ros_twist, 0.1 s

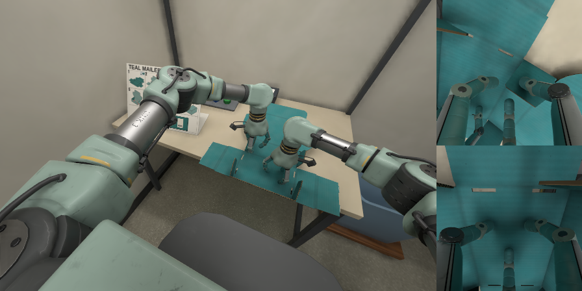R 548 -22 17, 0 0 -100, -88 48 0, 56, tips 0 -36 147, 31 18 146, -32 18 146. L 609 101 68, 2 -8 -100, 56 83 -6, 38, tips 0 27 147, 23 -14 146, -24 -14 146. Base. Camera 95 34 594, 62 29 -73, 42 -91 0

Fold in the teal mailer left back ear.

right_twist: {linear: {x: 0.000, y: 0.000, z: 0.000}, angular: {x: 0.00, y: 0.00, z: 0.00}}
right_gripper: {position: 0.066}
right_thumb: {thumb_x: 0.000, thumb_y: 0.000, thumb_z: 0.000}
right_index: {index_x: 0.000, index_y: 0.000, index_z: 0.000}
right_middle: {middle_x: 0.000, middle_y: 0.000, middle_z: 0.000}
left_twist: {linear: {x: 0.007, y: 0.014, z: -0.015}, angular: {x: 0.04, y: -0.03, z: 0.61}}
left_gripper: {position: 0.028}
left_thumb: {thumb_x: 0.000, thumb_y: 0.030, thumb_z: 0.000}
left_index: {index_x: -0.039, index_y: 0.021, index_z: 0.001}
left_middle: {middle_x: 0.039, middle_y: 0.023, middle_z: 0.001}
cmd_vel: {linear: {x: 0.000, y: 0.000}, angular: {z: 0.00}}
